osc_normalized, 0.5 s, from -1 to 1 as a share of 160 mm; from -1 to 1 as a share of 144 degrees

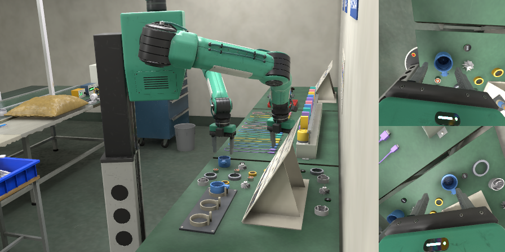R 542 197 110, 8 10 -99, 77 -64 -1, 71. L 290 267 75, -1 -1 -100, 90 -44 -1, 71. Base. Camera 195 -1530 684, -3 96 -26, 100 2 -5

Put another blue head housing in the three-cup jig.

[0.103, 0.048, -0.186, -0.001, 0.002, -0.027, -0.29, 0.001, -0.001, 0.002, 0.000, 0.000, 0.000, -0.29, 0.000, 0.000, 0.000]
